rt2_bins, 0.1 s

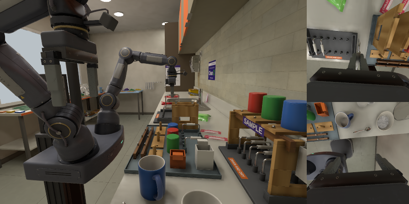R 260 -384 304, 0 0 -100, 0 -100 0, 110. L 465 313 207, 0 0 -100, 0 -100 0, 11. Base. Camera 467 -680 341, -13 98 -18, 99 13 -3

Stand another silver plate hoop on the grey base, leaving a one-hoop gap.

0 128 128 128 128 128 128 0 124 143 117 128 128 128 255 128 128 128
